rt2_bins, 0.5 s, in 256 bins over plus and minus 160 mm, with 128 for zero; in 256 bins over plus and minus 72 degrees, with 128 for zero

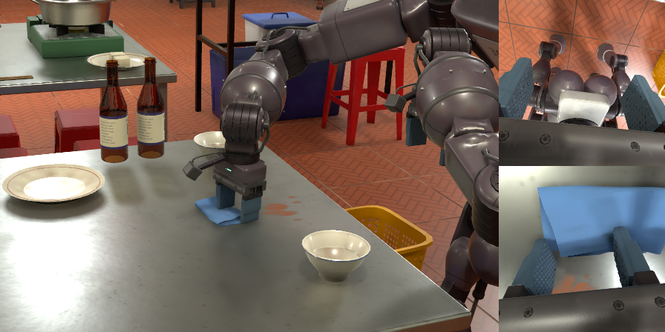R 764 -150 635, 2 -4 -100, 30 -95 5, 61. L 490 64 802, 0 0 -100, 0 -100 0, 94. Camera 1310 1191 1273, -36 -86 -36, -93 38 3

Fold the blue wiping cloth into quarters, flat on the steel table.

0 128 128 127 128 128 128 107 128 128 128 128 128 128 0
